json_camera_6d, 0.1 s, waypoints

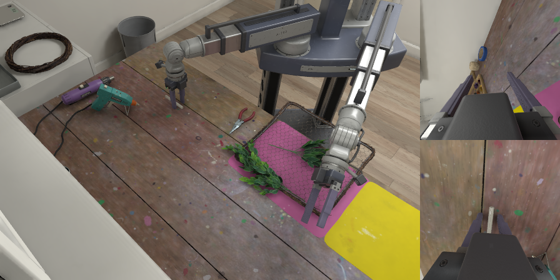R -127 -147 1366, 0 65 76, -69 55 -47, 34. L 269 212 890, -41 90 -17, -16 11 98, 80. Camera 959, 0 -65 -76
{"right": {"position": [-0.127, -0.147, 1.366], "rotation": [0.725, 0.524, -0.448, -0.689, 0.549, -0.473], "gripper": 0.034}, "left": {"position": [0.269, 0.212, 0.890], "rotation": [-0.899, -0.426, -0.100, -0.161, 0.110, 0.981], "gripper": 0.080}}

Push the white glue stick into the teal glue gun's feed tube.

{"right": {"position": [-0.127, -0.148, 1.365], "rotation": [0.725, 0.524, -0.448, -0.689, 0.549, -0.473], "gripper": 0.000}, "left": {"position": [0.270, 0.211, 0.890], "rotation": [-0.901, -0.423, -0.100, -0.159, 0.106, 0.982], "gripper": 0.080}}
